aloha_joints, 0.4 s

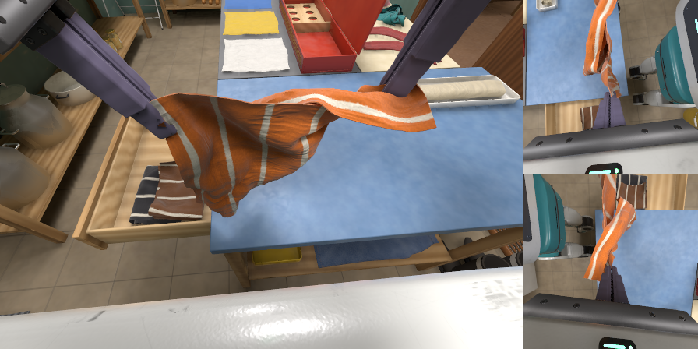R joints 139 48 -100 110 132 -97 -17, 342 -173 1111, 2 13 -99, 99 -15 0, 2. L joints 118 49 -81 119 125 -84 -11, 337 91 1078, 5 -38 -93, -100 -4 -3, 2. Torso joints 292. Base. Head -5 56. Camera 141 -6 1249, 56 -5 -83, -9 -100 0
[2.059, 0.849, -1.405, 2.074, 2.173, -1.470, -0.201, 0.02, 2.431, 0.839, -1.748, 1.919, 2.312, -1.689, -0.294, 0.02, 0.292, 0.000, 0.000, 0.000, -0.087, 0.977]

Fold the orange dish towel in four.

[2.107, 0.797, -1.394, 2.011, 2.214, -1.583, -0.210, 0.01, 2.407, 0.870, -1.721, 1.964, 2.306, -1.689, -0.381, 0.00, 0.292, 0.000, 0.000, 0.000, -0.088, 0.976]
